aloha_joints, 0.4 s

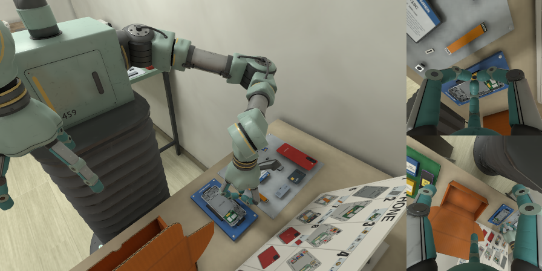R joints 151 26 -126 131 -66 71 145, 313 -120 298, 0 0 -100, 0 100 0, 142, tips 0 -82 147, 71 41 147, -71 41 147. L joints 71 45 -81 108 -139 108 26, 463 225 35, 0 0 -100, 100 -2 0, 11, tips 0 14 132, 12 -7 133, -11 -6 133. Torso joints 399. Base. Camera 684 -86 608, -57 48 -66, 67 75 -4
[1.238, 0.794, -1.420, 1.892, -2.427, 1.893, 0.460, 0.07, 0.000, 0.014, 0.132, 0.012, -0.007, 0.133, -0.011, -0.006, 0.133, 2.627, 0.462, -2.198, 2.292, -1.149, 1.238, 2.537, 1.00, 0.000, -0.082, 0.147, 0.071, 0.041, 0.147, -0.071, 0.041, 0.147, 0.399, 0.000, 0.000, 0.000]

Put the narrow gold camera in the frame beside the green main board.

[1.227, 0.715, -1.428, 1.832, -2.448, 1.883, 0.489, 0.00, 0.000, 0.012, 0.132, 0.007, -0.005, 0.130, -0.006, -0.003, 0.130, 2.628, 0.463, -2.197, 2.294, -1.148, 1.237, 2.538, 1.00, 0.000, -0.082, 0.147, 0.071, 0.041, 0.147, -0.071, 0.041, 0.147, 0.399, 0.000, 0.000, 0.000]
